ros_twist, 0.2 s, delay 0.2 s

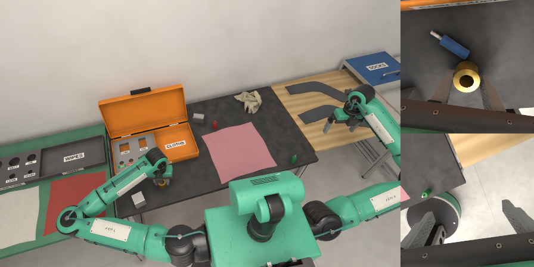R 430 -500 233, -1 0 -100, -10 -100 0, 110. L 416 307 32, 0 1 -100, -14 -99 -1, 43. Base. Camera -169 224 1142, 60 -10 -79, -17 -98 0

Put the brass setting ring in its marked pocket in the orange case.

right_twist: {linear: {x: 0.000, y: 0.000, z: 0.000}, angular: {x: 0.00, y: 0.00, z: 0.00}}
right_gripper: {position: 0.110}
left_twist: {linear: {x: 0.002, y: 0.001, z: 0.042}, angular: {x: 0.00, y: 0.00, z: 0.00}}
left_gripper: {position: 0.029}
cmd_vel: {linear: {x: 0.000, y: 0.000}, angular: {z: 0.00}}
